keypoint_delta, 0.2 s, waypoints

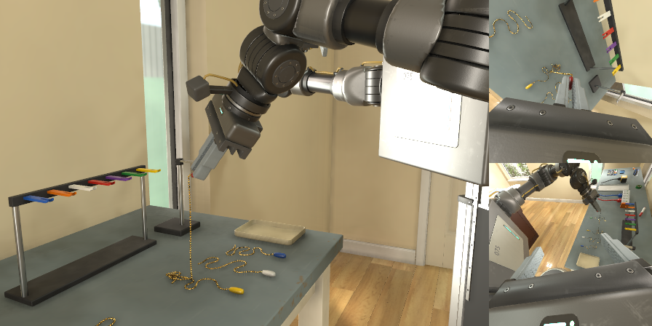R 135 -90 1058, -5 45 -89, -100 -6 3, 110. L -71 127 665, -53 79 30, -24 -48 85, 8. Camera 333, 0 18 98, 100 1 0

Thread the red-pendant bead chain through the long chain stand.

R500500500 L492469509498502491500497507
